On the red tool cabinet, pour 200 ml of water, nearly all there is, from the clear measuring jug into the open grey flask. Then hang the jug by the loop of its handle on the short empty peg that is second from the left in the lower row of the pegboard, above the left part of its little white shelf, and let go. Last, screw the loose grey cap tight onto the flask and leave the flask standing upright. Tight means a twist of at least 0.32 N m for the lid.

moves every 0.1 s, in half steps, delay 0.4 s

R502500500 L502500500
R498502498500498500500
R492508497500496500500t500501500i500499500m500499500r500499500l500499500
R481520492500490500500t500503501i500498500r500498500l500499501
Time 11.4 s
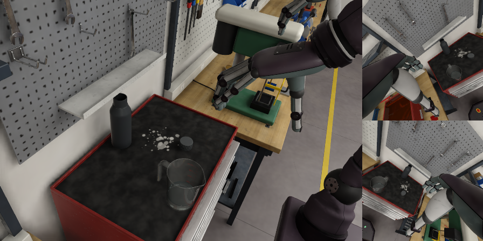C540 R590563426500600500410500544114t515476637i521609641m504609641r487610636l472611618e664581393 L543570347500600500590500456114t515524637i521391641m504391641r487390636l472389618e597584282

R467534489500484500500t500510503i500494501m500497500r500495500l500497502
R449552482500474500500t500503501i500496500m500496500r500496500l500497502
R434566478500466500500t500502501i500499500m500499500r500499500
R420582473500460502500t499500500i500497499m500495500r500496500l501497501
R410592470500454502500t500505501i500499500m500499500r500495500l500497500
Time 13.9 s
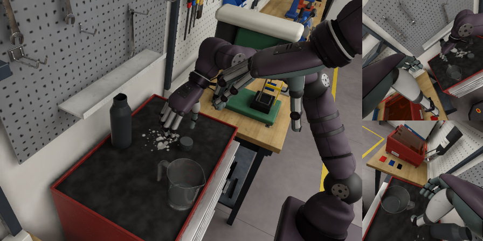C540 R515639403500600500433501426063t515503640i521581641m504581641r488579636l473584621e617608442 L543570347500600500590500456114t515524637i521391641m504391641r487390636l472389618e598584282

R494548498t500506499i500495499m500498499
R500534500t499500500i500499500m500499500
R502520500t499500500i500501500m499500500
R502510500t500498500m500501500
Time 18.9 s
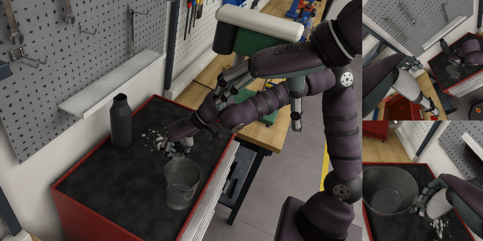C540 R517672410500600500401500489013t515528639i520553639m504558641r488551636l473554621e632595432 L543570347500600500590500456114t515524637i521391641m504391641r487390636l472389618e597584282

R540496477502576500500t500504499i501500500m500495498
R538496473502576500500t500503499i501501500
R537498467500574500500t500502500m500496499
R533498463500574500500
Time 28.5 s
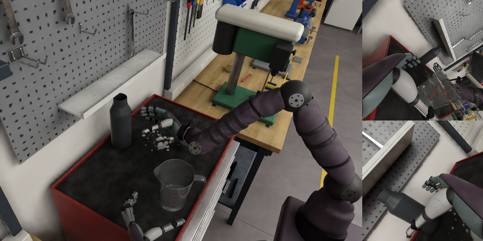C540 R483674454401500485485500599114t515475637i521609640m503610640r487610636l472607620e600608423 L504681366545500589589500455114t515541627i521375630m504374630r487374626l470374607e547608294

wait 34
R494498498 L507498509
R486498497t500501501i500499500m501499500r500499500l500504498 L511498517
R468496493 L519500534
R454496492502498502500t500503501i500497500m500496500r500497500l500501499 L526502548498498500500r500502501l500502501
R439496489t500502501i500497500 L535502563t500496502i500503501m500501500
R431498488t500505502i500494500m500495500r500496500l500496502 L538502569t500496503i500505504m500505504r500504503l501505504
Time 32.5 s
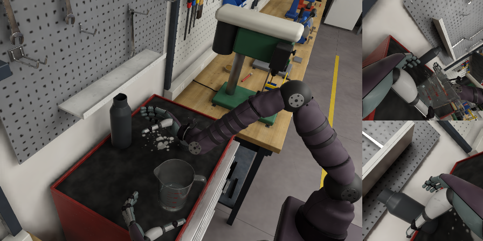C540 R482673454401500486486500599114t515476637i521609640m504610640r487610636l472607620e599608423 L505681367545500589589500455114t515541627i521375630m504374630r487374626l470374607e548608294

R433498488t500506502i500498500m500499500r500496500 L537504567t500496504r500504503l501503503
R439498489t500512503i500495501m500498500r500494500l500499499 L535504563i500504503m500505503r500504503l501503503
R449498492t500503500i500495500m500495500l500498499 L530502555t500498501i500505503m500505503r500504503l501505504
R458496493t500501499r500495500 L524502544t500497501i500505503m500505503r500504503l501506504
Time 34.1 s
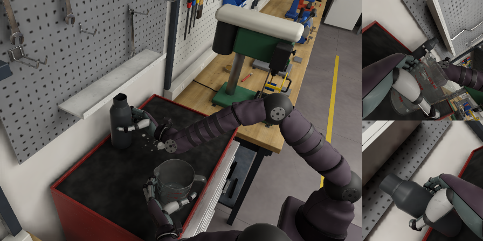C540 R461673451401500485485499599077t515496639i521588640m504589640r488590636l473592621e588619419 L516683388544500590590500456114t515528635i521390639m504389639r488389636l472389618e548607301

Rt501529499i499487499m500494499 Lt500476506i500515501m500507500r500502500
Rt500529498i499483498m500491499l500497500 Lt500468507i500518501m500509500r501504500l500502501
Lt500472506m500509500
Lt500470506i499523500m500515499r500505501l500503501
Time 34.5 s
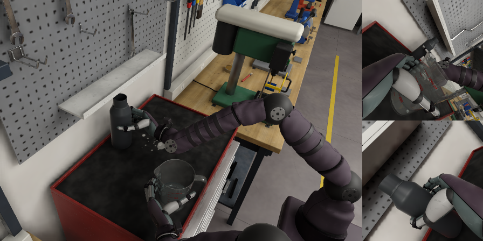C540 R461673451401500485485499599072t516499640i521586641m504586640r487586636l473586621e588619419 L515683388544500590590500456114t515526637i521395640m504396640r487397636l472398621e548607301

hold
hold
hold
R506494499 L502492500
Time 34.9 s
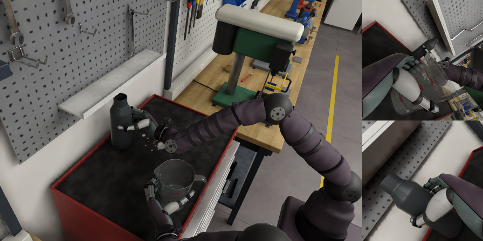C540 R461673451401500485485499599070t516501640i521586641m504586640r487587636l473584621e588619419 L516683388544500590590500456108t516520639i521396640m504397640r488397636l472398621e548607301

R510488497 L504486500
R521482492500498500500 L506472499500500498500
R535474485500492500500 L510458499500502496500
R556472473500484500500e542454507 L518442497499506492500
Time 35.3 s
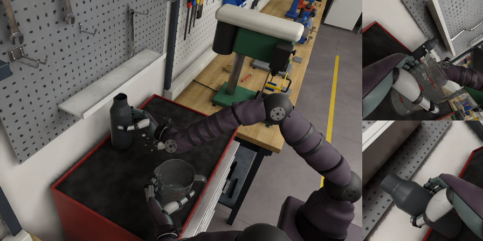C540 R461673451401500485485499599070t516501640i521585641m504586640r487587636l473584621e588619419 L515683388544501590590500456108t515521638i521397640m504398640r487398636l472399621e548607301

R579476462500476500500e557448517 L528430496497510486500
R598484452500466500500e568446526 L541420495496514480500
R611490447500460500500 L550412496494520473500
R619494442498456500500 L560410499493524469500
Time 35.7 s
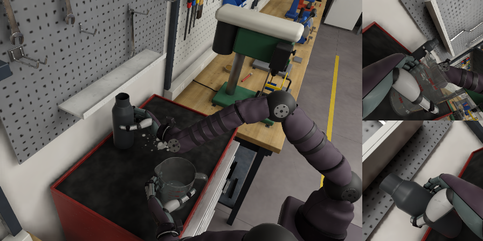C540 R464671449402500483483499598070t515501640i520585641m504586640r487587636l473584621e590616420 L516679387545500589589499455108t515521638i520397640m503398640r487398636l472399621e550605300

R621496442498454500500 L566410501491526465500
R623498440500452502500 L569412510489528463500
R622498438500452502500 L571412518489530461500
R617500439500454502500 L568414530489530461500
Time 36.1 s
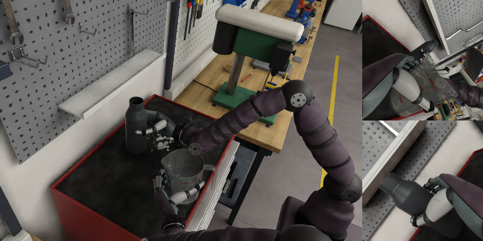C540 R479669441406500466466499594070t515501640i520585641m504586640r487587636l473584621e600608423 L523667387552496585584487448108t515521638i520397640m503398640r487398636l472399621e559598296

R611502443500458500500t499528497r501495500l499499500 L563418537489528459500
R594508450500466500500 L556424547489524459500
R578512458500474500500 L548434554489520459500
R555516470e510498505 L535446557489516461500
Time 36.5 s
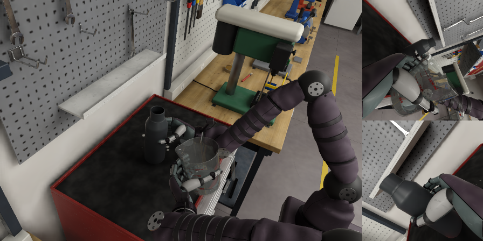C540 R498669430417500444444499583070t515501640i520585641m504586640r487587636l473584621e613601429 L534653388563489577571468437108t515521638i520397640m503398640r487398636l472399621e570591291

R536516481 L525460558487512465500
R521514490 L514472553489508469500
R511510493 L506480545490504475500
L501488532492502481500
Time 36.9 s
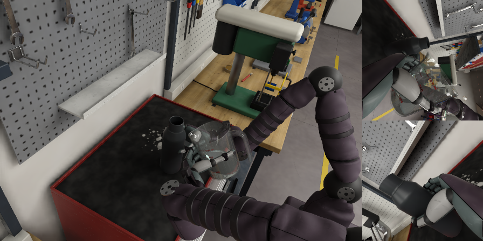C540 R513670421428500430430500572070t514501640i520585641m504586640r487587636l472585621e622598432 L543641395569479569553450432108t515521638i520397640m503398640r487398636l472399621e576589291

Rt502528498l501499500 L500492522493500487500
L501496512
hold
hold
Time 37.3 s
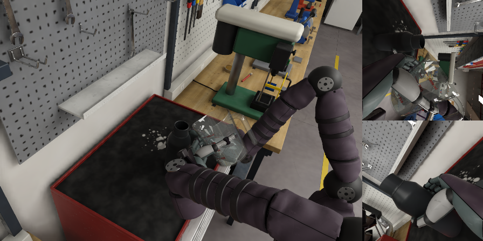C540 R516673420430500429429500570070t514501640i520585641m504586640r487587636l472585621e622598432 L545636403568472567540438433108t515521638i520397640m503398640r487398636l472399621e575588295

R502498500 L502496500500500498500
hold
Lt501470507i500522501m501513500r501504500l499503501
hold
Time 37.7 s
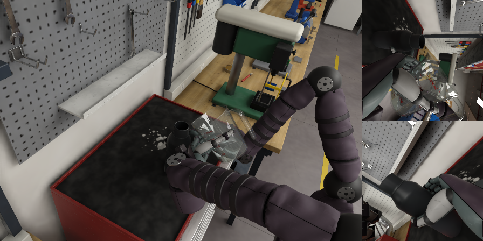C540 R516673420430500429429499570070t514501640i521585641m504586640r487587636l473585621e622599432 L545636405567471568538434435108t515521638i520397640m503398640r487398636l472399621e574589296

L500498500498500498500
L498498502497500494500
L492498505495500486500t500469507r501504500l500502501
L487498509492500479500
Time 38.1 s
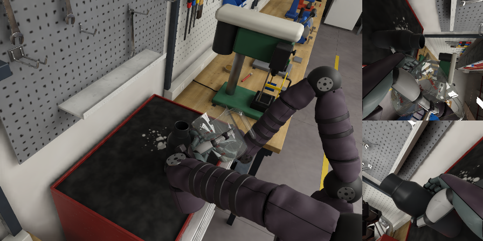C540 R516673420430500429429499570070t515501640i521585641m504586640r487587636l473585621e622599432 L544636405567470568537434434110t515522638i520397640m504398640r487398636l472399621e574589296

L483500511490500477500
L483500511488500477500
L485498509490500479500
L487494507492500479500
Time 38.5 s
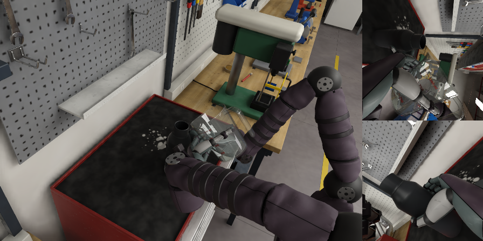C540 R516673420430500429429499570070t515501640i521585641m504586640r487587636l473585621e622599432 L543636406566468568534432436110t515522638i520396640m504397640r487397636l471399621e574589297

L492494505492500481500
L492494505493498485500
L494494503493498487500
L496494502495500490500
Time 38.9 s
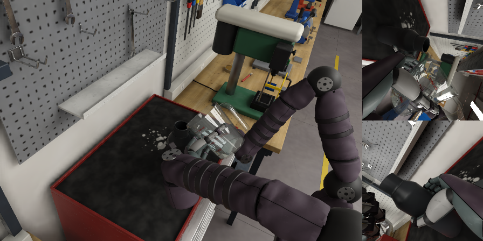C540 R516673420430500429429499570070t515501640i521585641m504586640r487587636l473585621e622599432 L540636408562465570525424440110t515522638i521396640m504397640r488397636l472399621e572590299

Rl499499500 L500494500497500492500
L500494500497500494500
L502492500497500494500r500505501l501502501
L502492500497500494500
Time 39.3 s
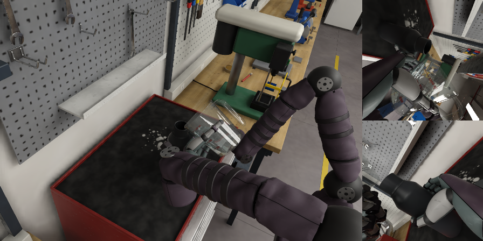C540 R516673420430500429429499570070t515501640i521585641m504586640r487587636l473585621e622599432 L538635409558463572519420443110t515522638i521396640m504397640r488397636l472399621e571590300

L502492500499500494500
L500492500499500494500
L500492498499500494500
L500494498497500494500
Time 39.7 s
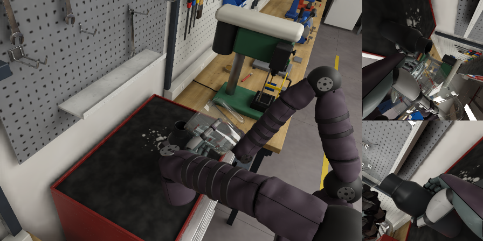C540 R516673420430500429429499570070t515501640i521585641m504586640r487587636l472585621e622599432 L538635409557462573516418445110t515522638i521396640m504397640r487397636l472399621e571590300

L502494498497500494500
L502494500497500494500
L502492500
L502492500499500494500
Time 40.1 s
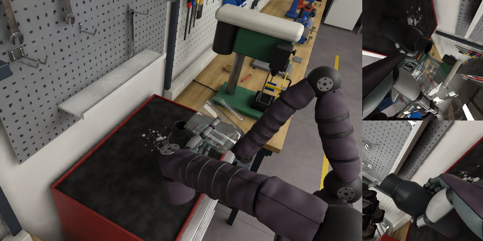C540 R516673420430500429429499570070t515501640i521585641m504586640r487587636l472585621e622599432 L538634409556461573513417446109t515522638i521396640m504397640r487397636l472399621e571590300

L500492500499500494500
L500494500497500494500
Ri500483497r500496500l501498500 L500494500497500494500
L502494500497500494500
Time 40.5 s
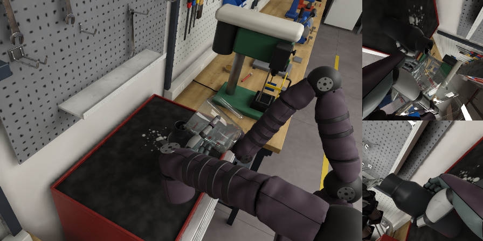C540 R516673420430500429429499570070t515501640i521585641m504586640r487587636l472585621e622599432 L537633409554461574511416447109t515522638i521396640m504397640r487397636l472399621e572590300

L502492500
Rt502531497i499482497m500491498 L500492498496500496500
L500492498497500494500
hold
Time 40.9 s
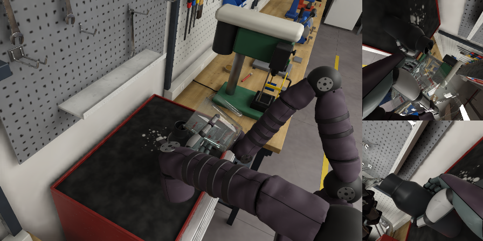C540 R516673420430500429429499570070t515500640i521585641m504585640r487587636l472584621e622599432 L537632410553460575508415449109t515522638i521396640m504397640r487397636l472399621e572590300

L500494500499500494500
L500494500499500494500
L500494500497500494500
L502492500497500494500
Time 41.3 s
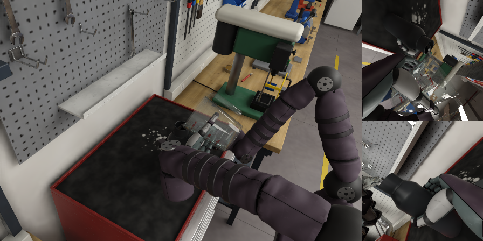C540 R516673420430500429429499570070t515500640i520585640m504585640r487587636l473584621e622599432 L537632410552460575505413450109t515522638i521396640m504397640r487397636l472399621e572590300

L502492500
L502492500499500494500
L500494500497500494500
L500494500497500494500
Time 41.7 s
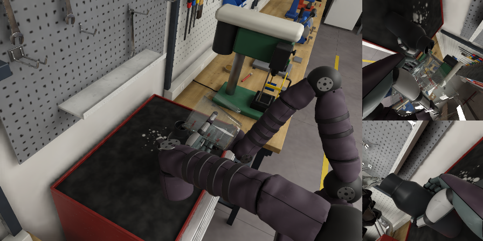C540 R516673420430500429429499570070t515501640i520585640m504585640r487587636l473584621e622599432 L536631410551459576503413451109t515522638i521396640m504397640r487397636l472399621e572590300

L500494500497500494500
L500492500497500494500
L500492500497500492500
L500492500497500492500
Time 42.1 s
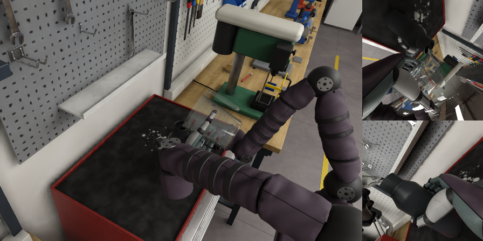C540 R516673420430500429429499570070t515501640i520585640m504585640r487587636l473584621e622599432 L536630410549459577500412453109t515522638i521396640m504397640r487397636l472399621e572590300

L500492500497500492500
L500492500497500494500
L500492500497500494500
L500492500497500494500t499472506i500523501m500514499r501504500
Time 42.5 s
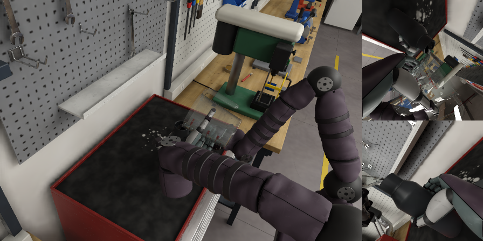C540 R516673420430500429429499570070t515501640i520585640m504585640r487587636l473584621e622599432 L536630410548458577496411454109t515522638i521396640m504397640r487398636l472399621e572589301

L500494500497500494500
L500494500497500494500
L500494500499500494500
hold
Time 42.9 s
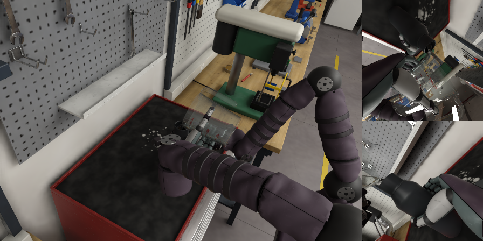C540 R516673420430500429429499570070t515501640i520585640m504585640r487587636l473584621e622599432 L535629410546458578493410456109t515522638i521396640m504397640r487398636l472399621e572589301

hold
hold
hold
hold
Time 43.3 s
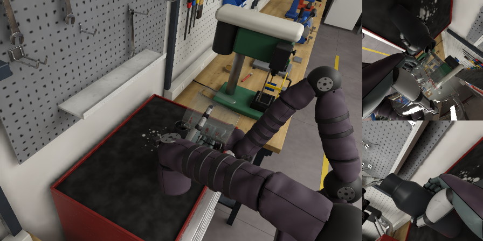C540 R516673420430500429429499570070t515501640i520585640m504585640r487587636l473584621e622599432 L535628411545458579490410458109t515521638i521397640m504398640r488398636l472399621e572589301

hold
hold
hold
hold
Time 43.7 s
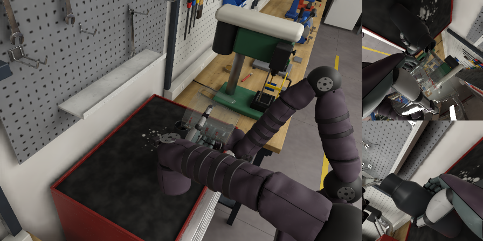C540 R516673420430500429429499570070t515501640i520585640m504585640r487587636l473584621e622599432 L535628411544457579489410457109t515521638i521397640m504398640r488398636l472399621e572590301

hold
L504498498500500502500
Rt501529498i500483498m501491499 L504500498502500504500
Rt501525498i500485498m501492499 L506504499503500508500
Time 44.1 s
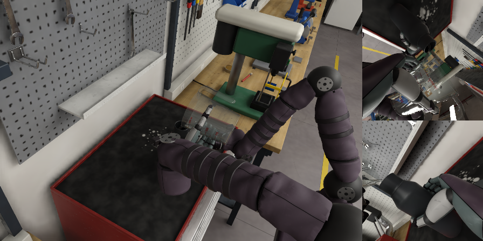C540 R516673420430500429429499570070t515501640i520585640m504585640r487587636l473584621e622599432 L535628411544457579489410457109t515521638i521397640m504398640r488398636l472399621e572590301

Rt501524498i500486498m500493499r501497499l500499500 L508508497507500515500
R502498500t501518499i500489499m500494499l500501500 L508512495510500521500
Rt500505501i500498500m500501500r500501500l500504500 L511514493514500527500
Rt500496500i500503500m500503500r500503500l500505500 L513516493515500531500
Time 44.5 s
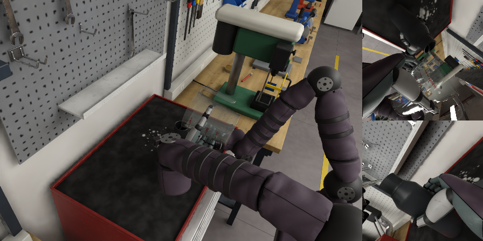C540 R516673420430500429429499570070t515500640i521585640m504585640r487587636l473584621e622599432 L535628411545458579491410457109t515521638i521397640m504398640r488398636l472399621e572589301

R504498500t500494500i500505500m500505500r500504500l500507500 L515518493517500536500
Rt500491500i500508500m500507500r500506500l500507500 L517516491517500538500e502500502
Rl500506500 L517514491519500540500
Rt500494500i500506500m500506500r500506500l500507500 L517508489517498542500
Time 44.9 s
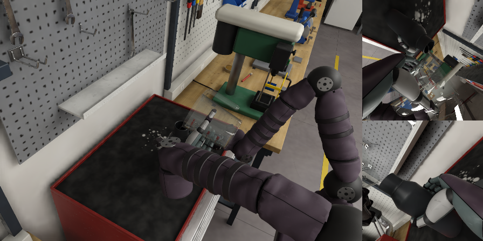C540 R516673420430500429429499570072t515499640i521585641m504586640r487587636l473587621e622599432 L536630410550459576501412452109t515521638i521397640m504398640r488398636l472399621e572590301

Rt500494500i500506500m500506500r500507500l500508500 L513500487515494541500
Ri500505500m500505500 L505492482511486539500
R504498500t500496500i500505500m500505500r500505500l500505500 L496482480507480535500
R509494507t500497500i500504500m500504500r500504500l500500501 L486476477502472530500
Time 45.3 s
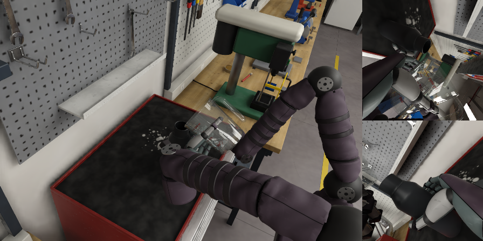C540 R517673420430500429429499570089t515490640i521593641m504593640r487594636l472595621e622599432 L539633409558462572518420443109t515521638i521397640m504398640r488398636l472399621e572589300

R519488516t500495499i500505500m500505500r500505500l500504500 L476470474498466528500
R532480529m500504500l500501500 L470466471496460526500
R543474542t500497499i500504500m500504500r500504500l500502499 L466464471496458526500
R548470554502500498500l500503499 L466464473496456526500
